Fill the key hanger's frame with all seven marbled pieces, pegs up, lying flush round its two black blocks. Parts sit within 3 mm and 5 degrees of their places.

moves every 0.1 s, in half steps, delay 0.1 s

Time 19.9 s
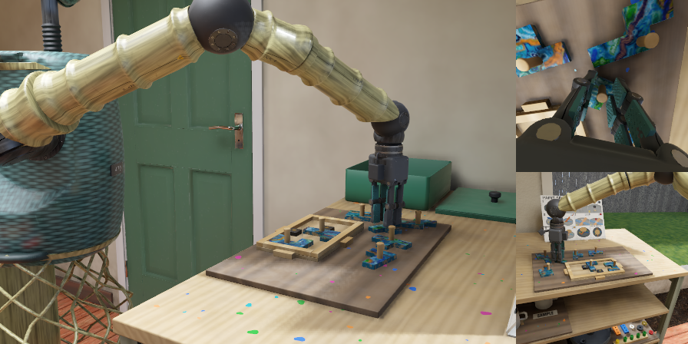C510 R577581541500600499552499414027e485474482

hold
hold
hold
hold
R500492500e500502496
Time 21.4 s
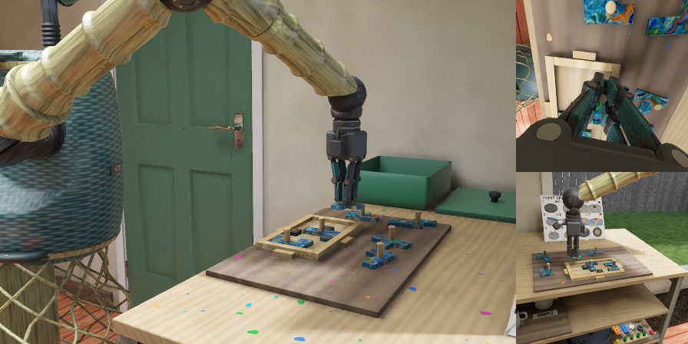C510 R550567540502600499576498436008e471458468

R394502499501464503500e460480454
R428504498498476504500e475490470
R462508499499486502500
R486508502
hold
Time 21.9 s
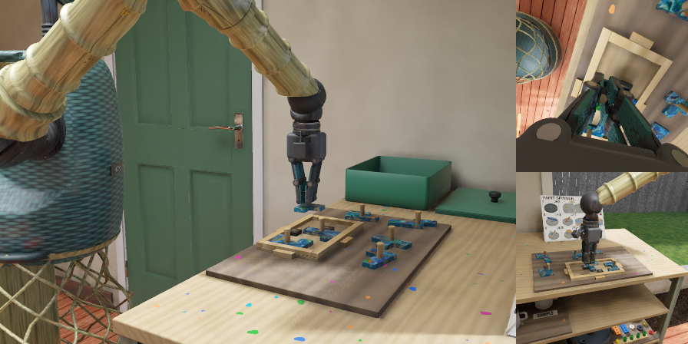C510 R529568540501600500590499456008e462453458

hold
hold
R500506500502506501500
R500516500502512501500
R500526500501510498500
R500532500
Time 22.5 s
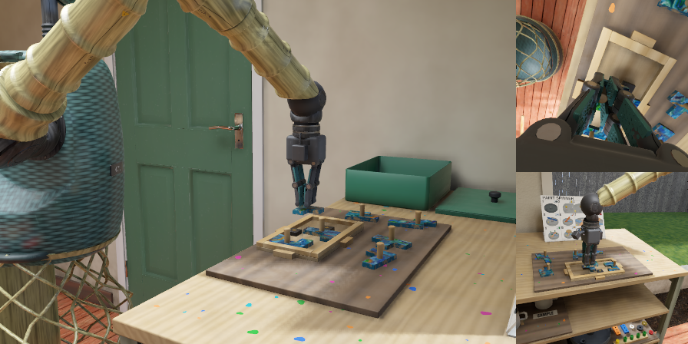C510 R529569540500600501588500452008e463454458

R500528500500500500500
R500522500
R500516500
R498512499
R498510499
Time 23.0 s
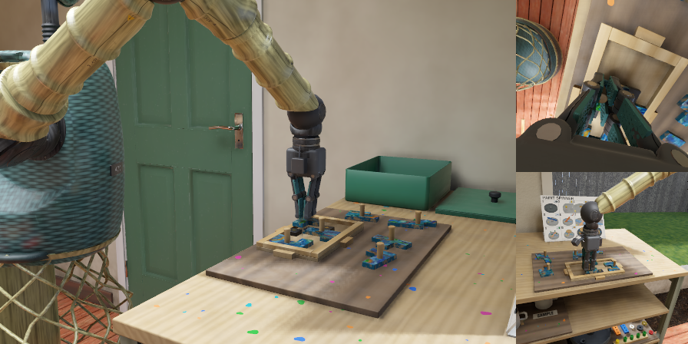C510 R529576540501600501587500451008e465456459

R498510499e503508495
R498508499
R499506497
R500504500
R500504500
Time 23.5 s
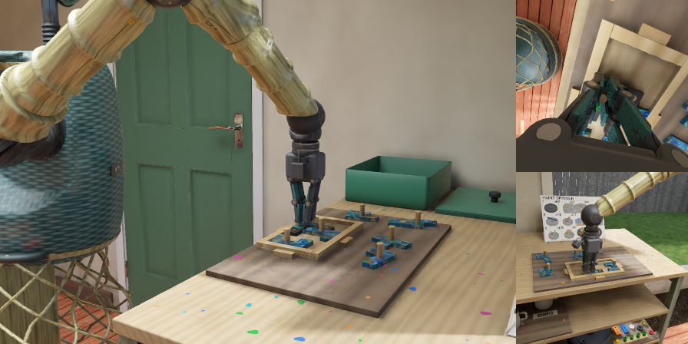C510 R529579539501600501587500451008e466457459

hold
hold
R500500500500500500510
R500500500500500500509
hold
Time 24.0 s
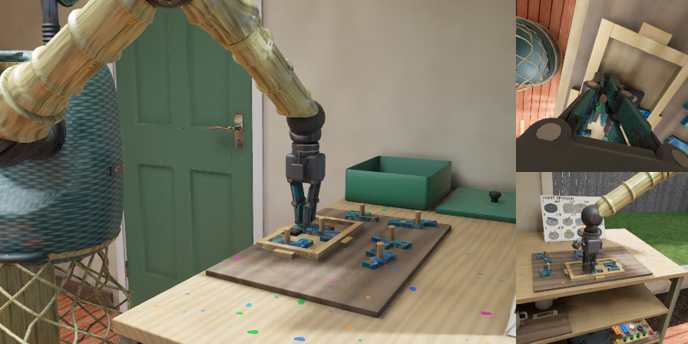C510 R529579539501600501587500451010e466457459

hold
hold
R499492502
R499482502
R500464500
R501452498
